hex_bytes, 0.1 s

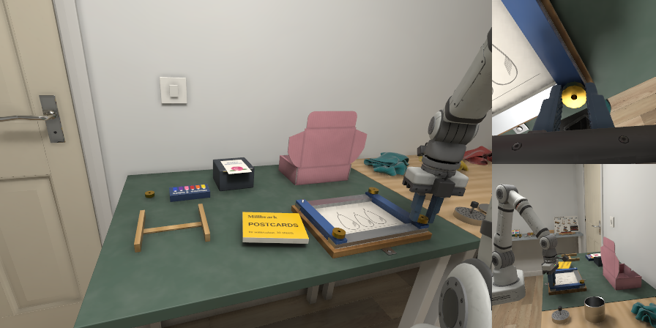R 448 321 529, 1 100 1, 99 -1 -13, 25. Camera 376, 1 35 94, 100 -4 0

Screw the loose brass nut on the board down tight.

800800800800800800DA5
